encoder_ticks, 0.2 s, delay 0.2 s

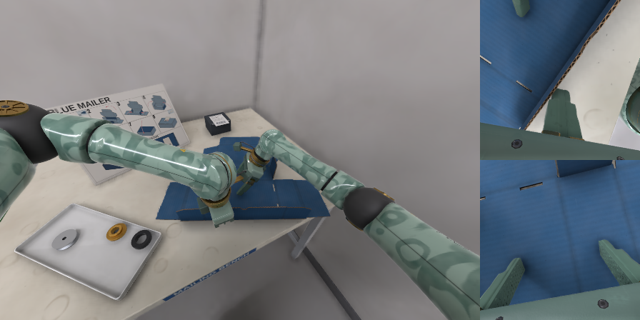R joints 70 11 -59 63 102 -92 -24, 585 -1 18, -1 48 -88, 100 3 0, 99. L joints 108 21 -109 118 105 -89 57, 414 57 70, 16 2 -99, -92 -37 -16, 0. Torso joints 275. Base. Head 0 42. Camera 173 0 498, 74 0 -67, 0 -100 0
2841,2172,1376,2763,3208,1002,1777,99,3273,2286,803,3391,3243,1040,2691,0,275,0,0,2048,2047,2526

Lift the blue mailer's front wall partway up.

2832,2164,1369,2745,3194,1010,1763,99,3232,2288,823,3252,3296,1048,2541,0,274,0,0,2048,2047,2526
